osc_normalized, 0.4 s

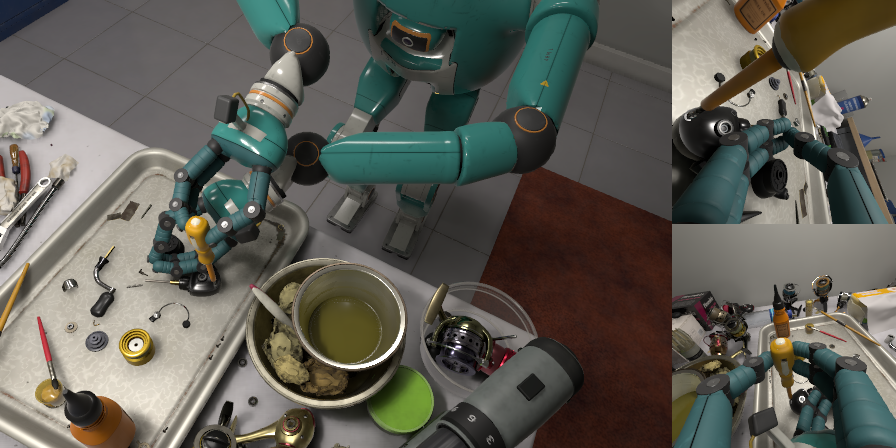R 784 -22 896, 91 0 -42, -3 -100 -8, 16, tips 0 -18 145, 12 15 146, -12 16 146. L 796 -94 782, 81 -46 -35, 1 -60 80, 0, tips 0 7 145, 12 -1 145, -12 -2 146. Camera 1026 223 1375, -55 -20 -81, -46 88 9

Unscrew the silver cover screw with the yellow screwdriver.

[0.000, 0.000, 0.000, 0.005, 0.007, 0.466, 0.97, 0.000, 0.000, 0.000, 0.000, 0.000, 0.000, 0.000, 0.000, 0.000, 0.000, 0.000, 0.000, 0.000, 0.000, 0.000, 1.00, 0.000, 0.000, 0.000, 0.000, 0.000, 0.000, 0.000, 0.000, 0.000]
